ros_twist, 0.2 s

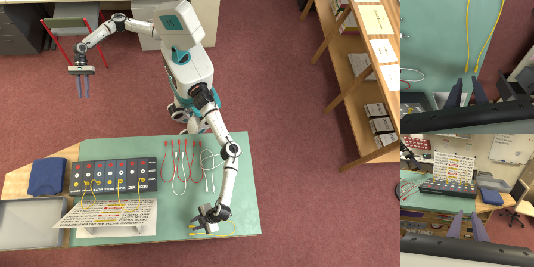R 631 -93 199, 34 80 -49, 92 -39 0, 26. L 348 780 84, 50 -5 -86, 10 99 0, 29. Base. Camera 377 839 1507, -18 -33 -93, -91 42 2

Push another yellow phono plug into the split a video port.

right_twist: {linear: {x: 0.000, y: 0.000, z: 0.000}, angular: {x: 0.00, y: 0.00, z: 0.00}}
right_gripper: {position: 0.026}
left_twist: {linear: {x: 0.014, y: -0.003, z: -0.075}, angular: {x: 0.00, y: 0.00, z: -0.05}}
left_gripper: {position: 0.029}
cmd_vel: {linear: {x: 0.000, y: 0.000}, angular: {z: 0.00}}
